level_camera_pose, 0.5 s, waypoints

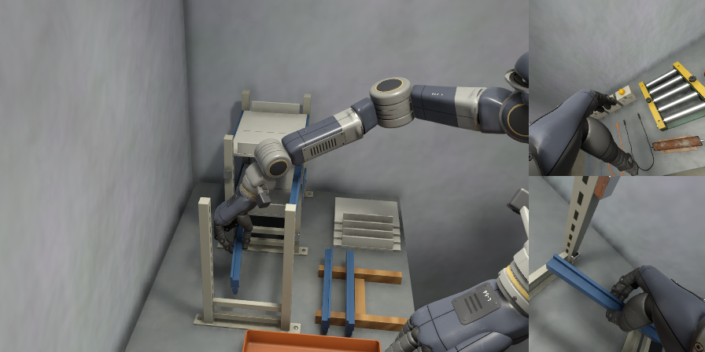R -52 848 1124, 16 99 1, -99 16 -2, 13, tips 15 31 125, 24 59 125, 6 58 125, -10 43 56, -22 42 50. L 189 503 435, 0 100 0, 100 0 3, 96, tips 15 12 123, 21 -106 124, 4 -106 125, -13 -107 122, -28 -104 102. Base. Camera 1812, 1 51 86, 100 -1 0
R487712531516599501401516498013t500500500i500500500m500500500r500500500l500500500 L547626359500600500600500503096t500500500i500500500m500500500r500500500l500500500 B500500500

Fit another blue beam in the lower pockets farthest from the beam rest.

R482712532514599501401514495000t500517495i498492497m500489494l501500500
